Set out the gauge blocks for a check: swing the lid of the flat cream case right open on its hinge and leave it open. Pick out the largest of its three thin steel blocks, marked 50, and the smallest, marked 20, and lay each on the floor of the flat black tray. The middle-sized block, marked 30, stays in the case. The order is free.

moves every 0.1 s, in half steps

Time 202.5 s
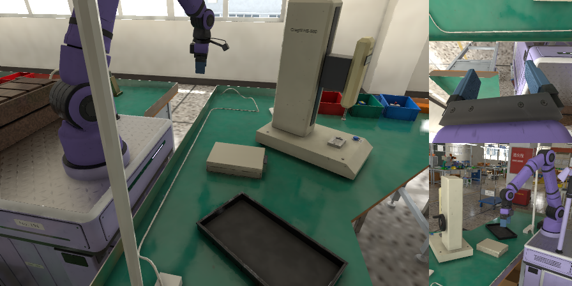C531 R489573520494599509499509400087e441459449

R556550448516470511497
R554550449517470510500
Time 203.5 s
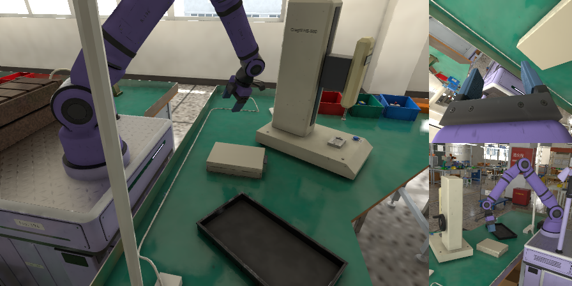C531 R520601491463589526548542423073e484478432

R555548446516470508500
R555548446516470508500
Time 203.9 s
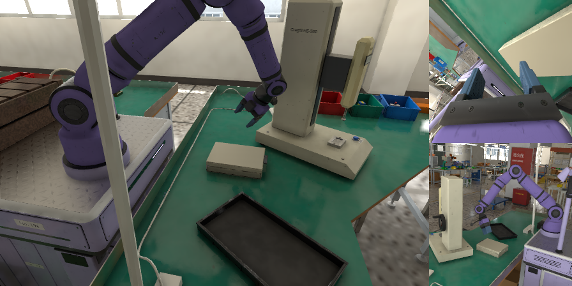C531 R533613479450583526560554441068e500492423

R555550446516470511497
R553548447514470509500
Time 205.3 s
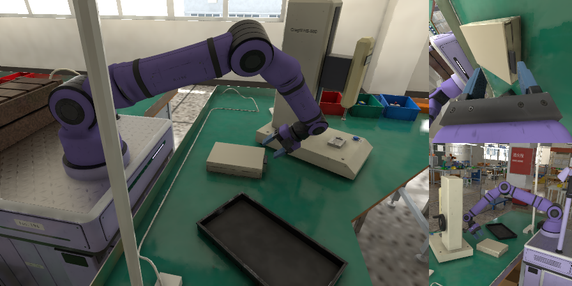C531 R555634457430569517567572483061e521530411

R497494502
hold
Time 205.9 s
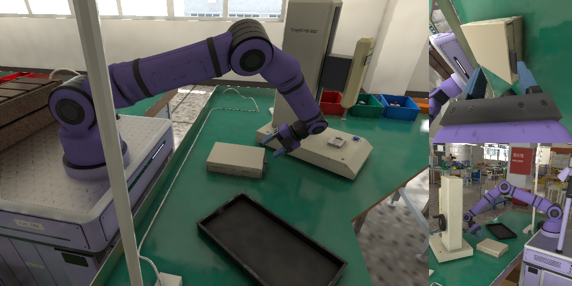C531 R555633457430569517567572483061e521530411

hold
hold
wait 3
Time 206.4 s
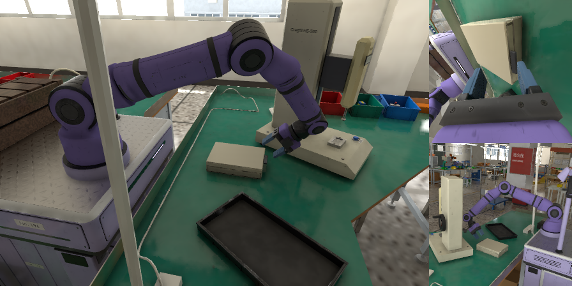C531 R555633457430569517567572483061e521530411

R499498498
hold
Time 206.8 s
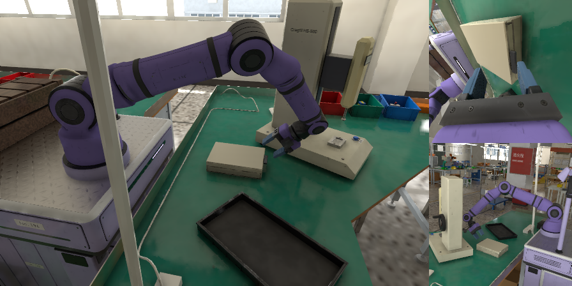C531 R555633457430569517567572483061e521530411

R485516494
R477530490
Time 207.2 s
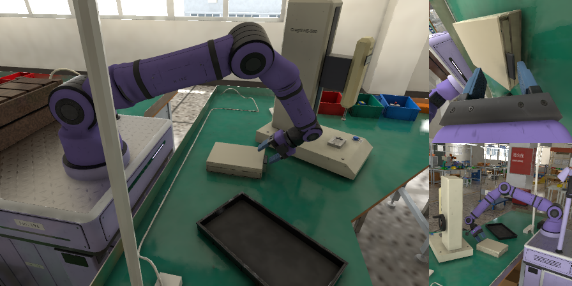C531 R550640455430569517567572483061e522531410

R470528500
R477520502
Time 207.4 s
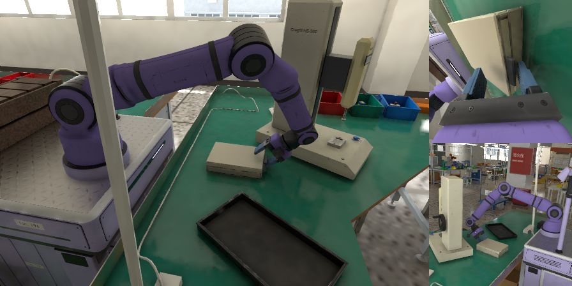C531 R547643455430569517567572484061e522532410

R487510502
hold
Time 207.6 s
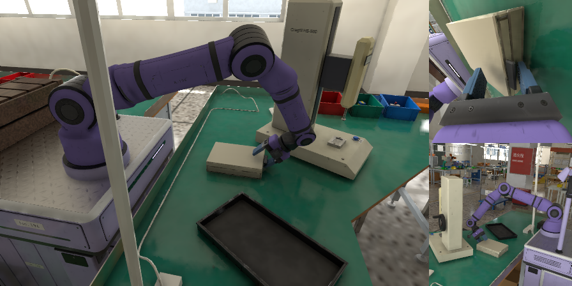C531 R546644456430569517567572483061e522532410

hold
hold
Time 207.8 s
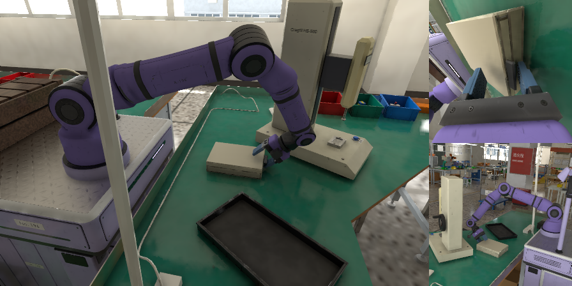C531 R546644456430569517567572483061e522532410

R497478500500500497500
R496456501498500494500
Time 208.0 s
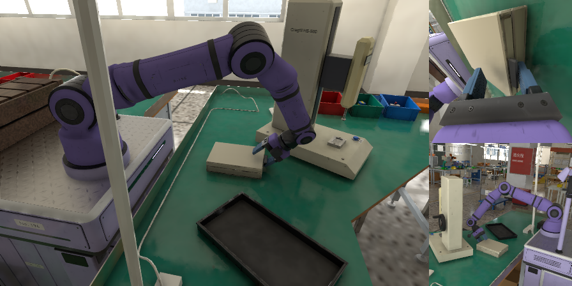C531 R546642456431570517568571483061e522531409

R491432502497500490500
R485418504498500487500
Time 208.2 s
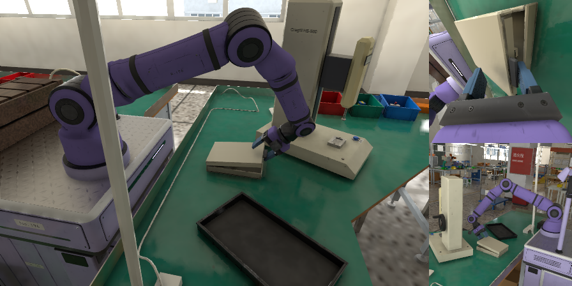C531 R545634456434573516571568482061e519523409

R476410505496500485500
R468412507496500485500
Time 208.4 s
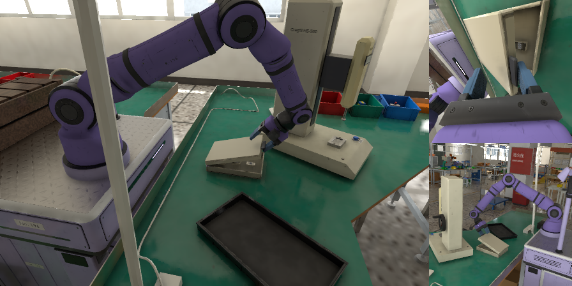C531 R543624457438577515575563481061e514513409

R460416510496500485500
R453418511496500485500
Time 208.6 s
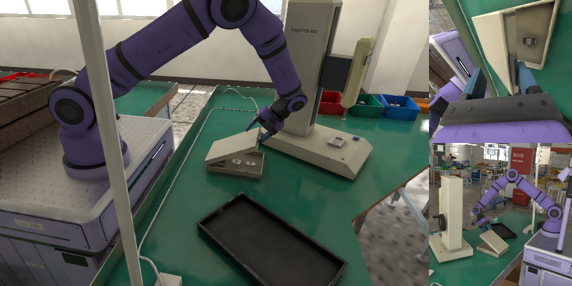C531 R538615458443581514579559481061e508502409

R447424513496500485500
R440428513496500485500
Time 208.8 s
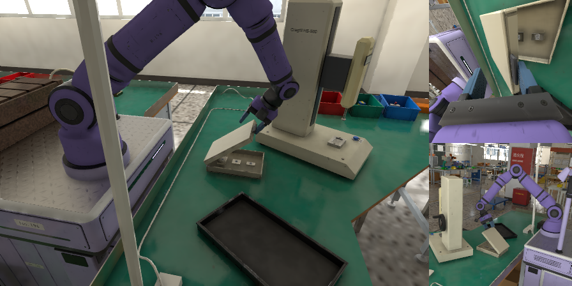C531 R532607459448584513582554480061e501492410

R434436515496500485500
R429442516496500485500e424424519
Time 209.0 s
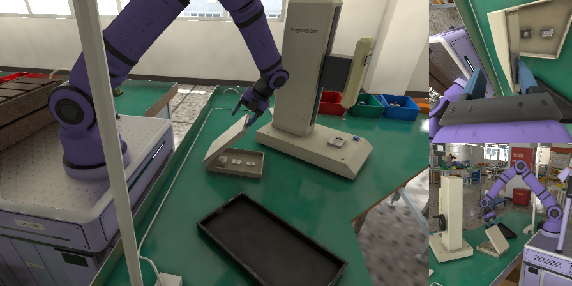C531 R525600461453588512585548479061e493483411

R423448518496500485500
R419454519496500485500
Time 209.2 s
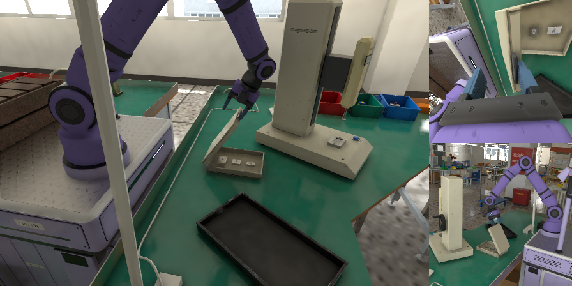C531 R516595463458590511588543478061e484475413

R416464521495500486500
R413472521495500486500
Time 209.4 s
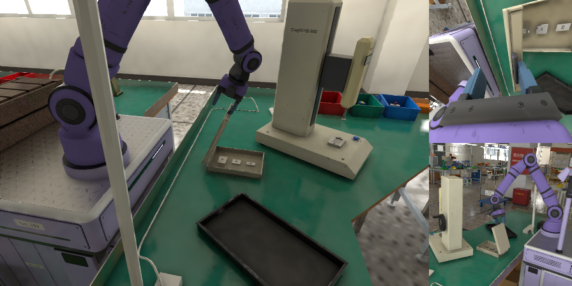C531 R507592466463593509590538478061e476468415

R410478520496500485500
R412486519496500485500
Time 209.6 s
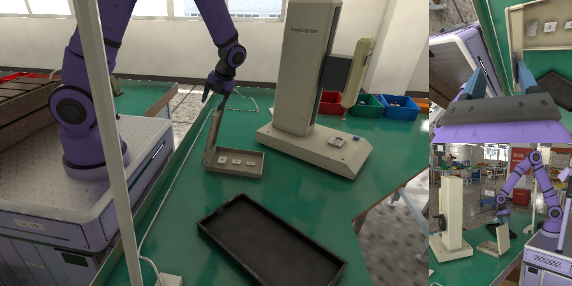C531 R497590468469595508592532477061e467463417

R413496521496500485500
R416502518496500485500
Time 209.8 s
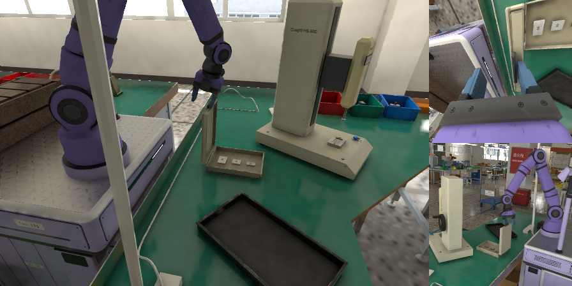C531 R488590470474596506594526477060e459460419

R431504515497500490500
R450506510498500494500
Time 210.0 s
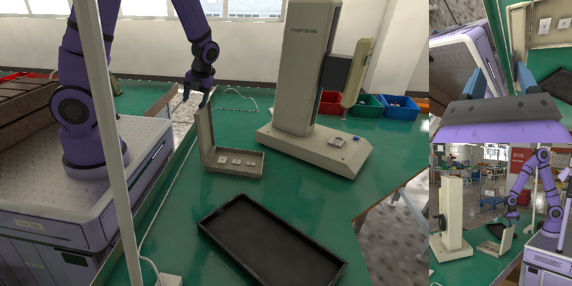C531 R481590472478597505594523476060e454457421

R472504506499500496500
hold
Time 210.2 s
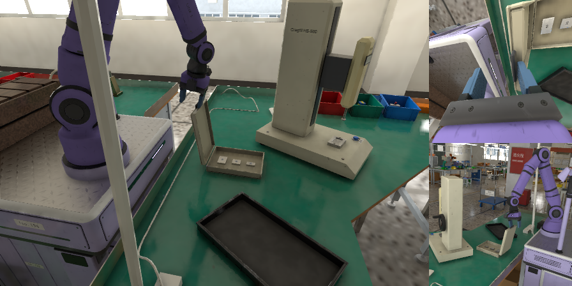C531 R479591472480598505595521477060e452457422

hold
hold
R518480497
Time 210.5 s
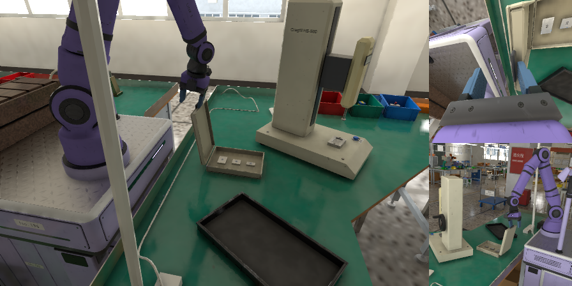C531 R479591472479598505595521477060e452457422

R541464491499500498500
R566474485498500494500
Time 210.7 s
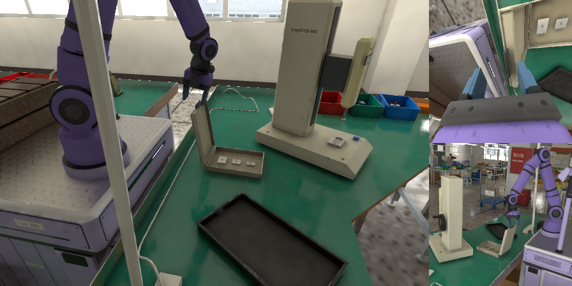C531 R484587471480598505595521476061e451456421

R583496480498500491500
R590518477498500491500
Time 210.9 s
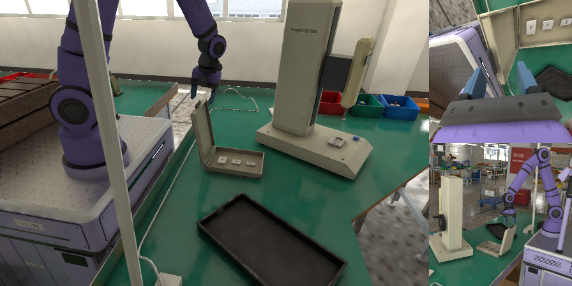C531 R493586469483598504596518476061e454457420

R586538478498500491497
R574558482497500492500
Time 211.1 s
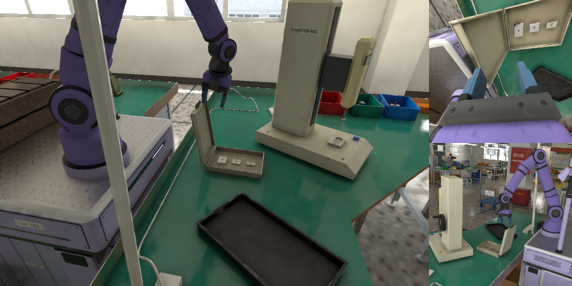C531 R503590466485599504596515476061e461460420

R564572485497500492495
R558576487498500491500
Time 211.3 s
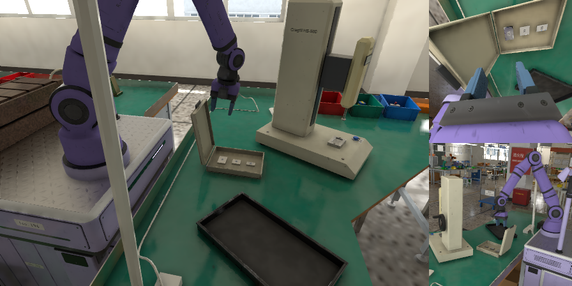C531 R510598465488599502596513476056e469465422

R555580486498500491500
R553580487500500493500
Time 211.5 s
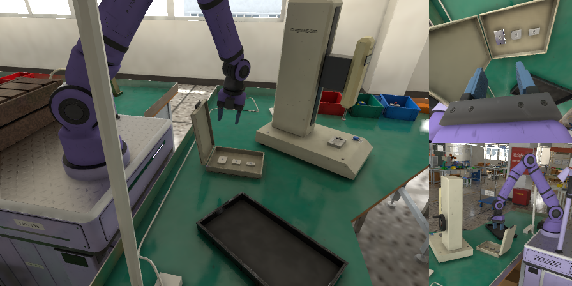C531 R517607463491600502597510476056e477471424

R553580487500500493496
R554580485498500491500
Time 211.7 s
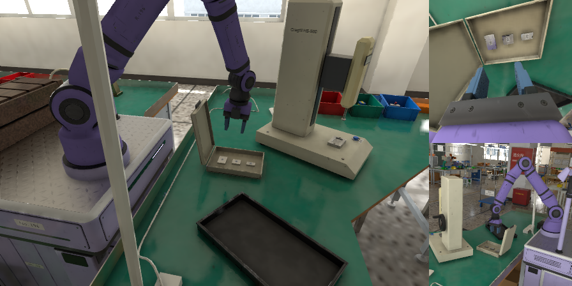C531 R523616462493600502597508476052e485477425

R555578486498500491500
R553576487497500492500
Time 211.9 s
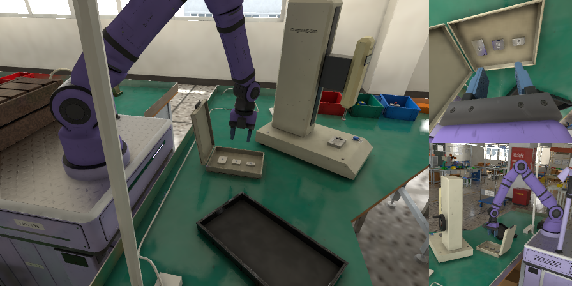C531 R529625460496600501597505476052e492483428

R549572488497500492497
R540560490
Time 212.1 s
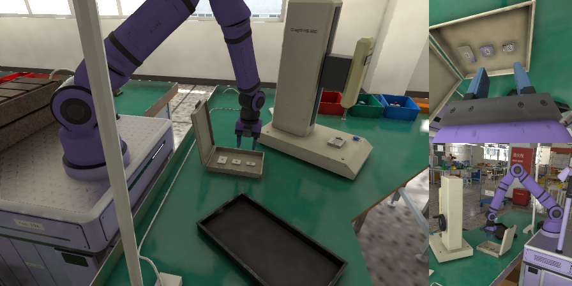C531 R535633459498600500597502476049e497490431

R530542493499500496500
R515522496
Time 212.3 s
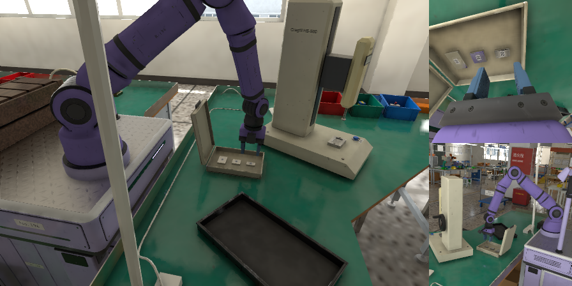C531 R538638458499600500597501476049e500495431

hold
hold
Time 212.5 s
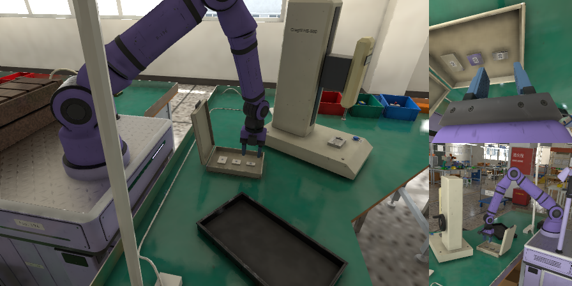C531 R539639458499600500597500476049e501495432

hold
hold
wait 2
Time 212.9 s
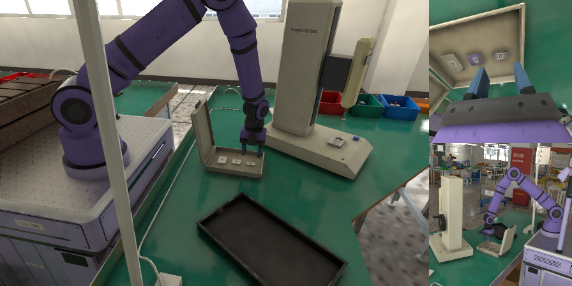C531 R539639458500600500597500476049e501495432

R502526506
R505554514502502499500
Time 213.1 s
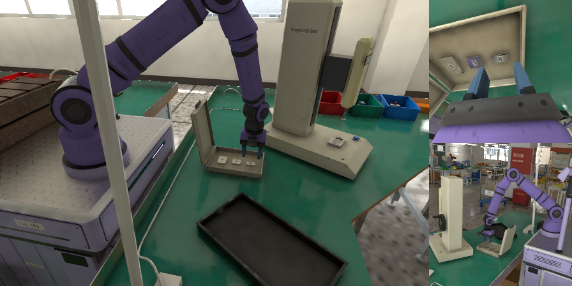C531 R539644458500600500597500476049e502497433

R501560512
R498550504
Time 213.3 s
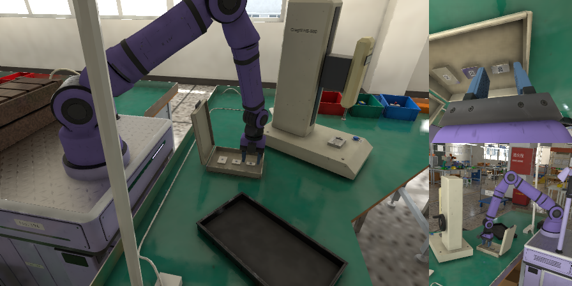C531 R539650460500600500597500475049e505503436

R500530500
R497514500
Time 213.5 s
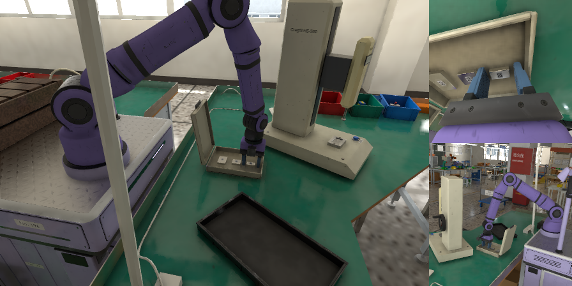C531 R540653460500600500597500475049e507506437

hold
hold
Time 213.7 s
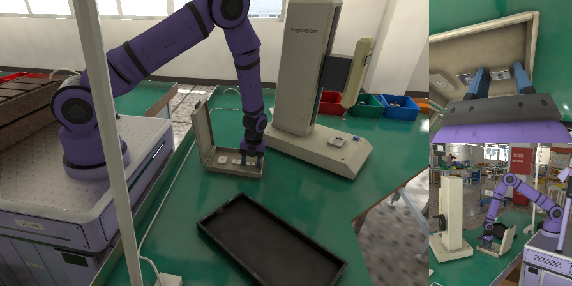C531 R539653460500600500597500475049e507506437

hold
R500498500500500500460
R500498500500500500460
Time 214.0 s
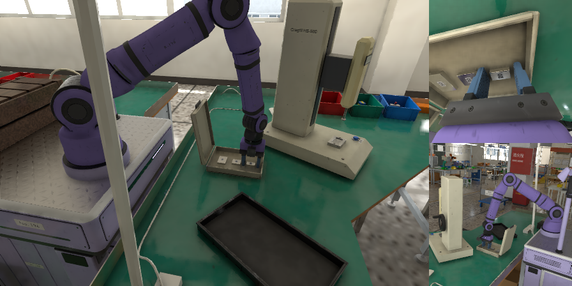C531 R540653460500600500597500475040e507506437

R497498500500500500460
hold
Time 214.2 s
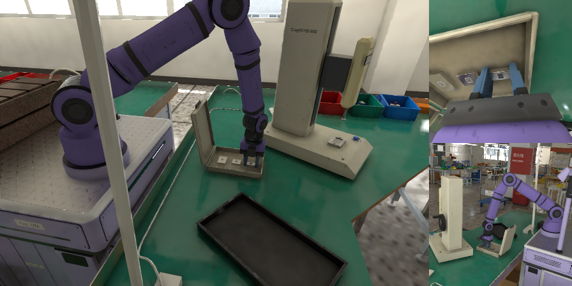C531 R540653460500600500597500475034e507506437

hold
hold
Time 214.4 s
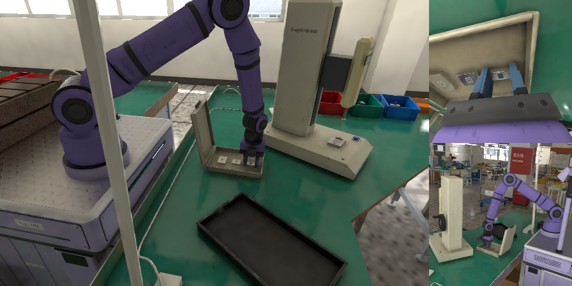C531 R539653460500600500597500475034e507506437

R498466501
R499430498
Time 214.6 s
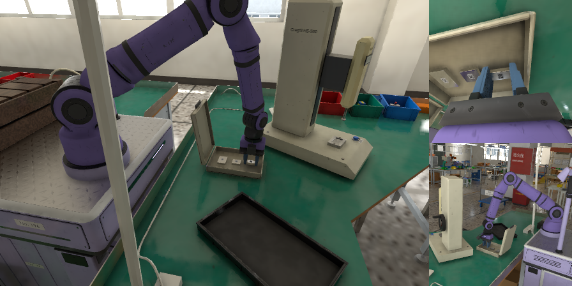C531 R539649460500600500597500475034e506504436

R499410486
R498414464
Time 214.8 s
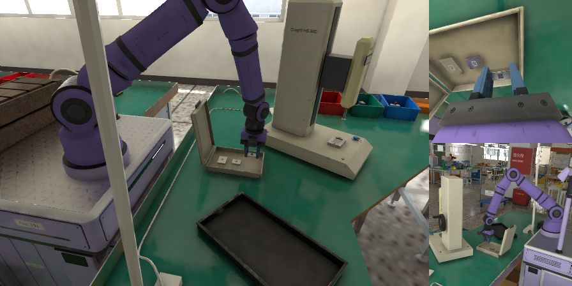C531 R539639457500600500597500475034e502497433

R496442435
R499474408
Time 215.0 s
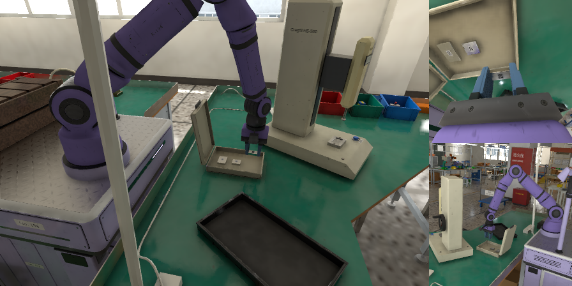C531 R539634449500600500597500475034e499491426

R498490394
R495496394
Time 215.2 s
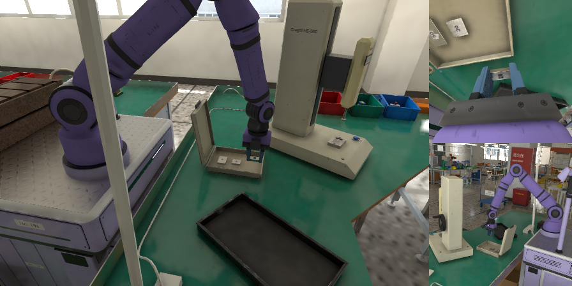C531 R539633437500600500597500475034e499489418

R498498394
R497498392
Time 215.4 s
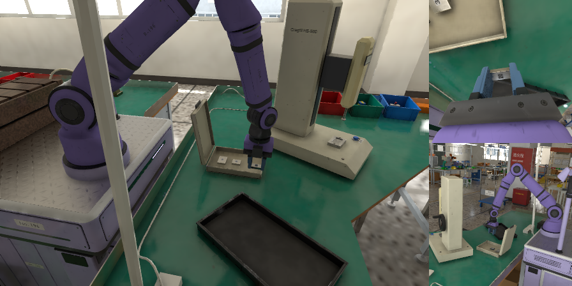C531 R539633425500600500597500475034e498489410

R498498394
R497498392
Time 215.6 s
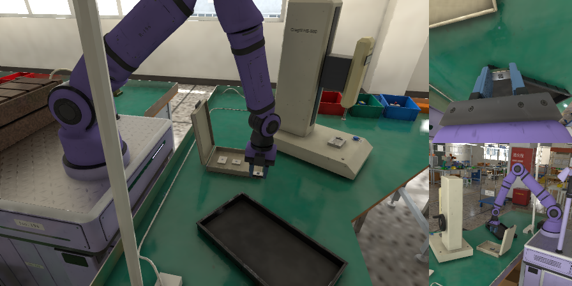C531 R539633413500600500597500475034e498488401

R497498392498498501500
R496498395
